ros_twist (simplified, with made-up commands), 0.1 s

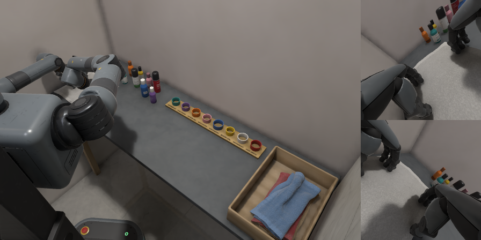R 631 43 22, 0 -2 -100, 88 -47 1, 58, tips 17 9 124, 27 83 125, 6 84 125, -16 84 121. L 733 177 21, 1 -1 -100, -78 63 -1, 58, tips 17 -10 124, 27 -84 125, 6 -84 125, -16 -85 121. Base. Camera -388 -524 933, 69 9 -72, 9 -100 -4

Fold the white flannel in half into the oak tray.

right_twist: {linear: {x: 0.000, y: 0.001, z: -0.014}, angular: {x: 0.00, y: 0.00, z: 0.00}}
right_gripper: {position: 0.058}
right_thumb: {thumb_x: 0.000, thumb_y: 0.000, thumb_z: 0.000}
right_index: {index_x: 0.000, index_y: 0.000, index_z: 0.000}
right_middle: {middle_x: 0.000, middle_y: 0.000, middle_z: 0.000}
right_ring: {ring_x: 0.000, ring_y: 0.000, ring_z: 0.000}
left_twist: {linear: {x: 0.000, y: 0.000, z: -0.015}, angular: {x: 0.00, y: 0.00, z: 0.00}}
left_gripper: {position: 0.058}
left_thumb: {thumb_x: 0.000, thumb_y: 0.000, thumb_z: 0.000}
left_index: {index_x: 0.000, index_y: 0.000, index_z: 0.000}
left_middle: {middle_x: 0.000, middle_y: 0.000, middle_z: 0.000}
left_ring: {ring_x: 0.000, ring_y: 0.000, ring_z: 0.000}
cmd_vel: {linear: {x: 0.000, y: 0.000}, angular: {z: 0.00}}
